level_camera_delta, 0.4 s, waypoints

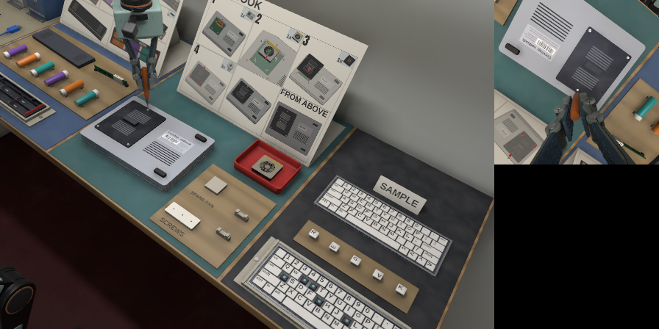R -180 623 828, 3 100 -6, -97 1 -26, 11. Base. Camera 739, 7 73 68, 100 -9 0

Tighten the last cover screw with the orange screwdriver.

R498500498501390501495 B500500500
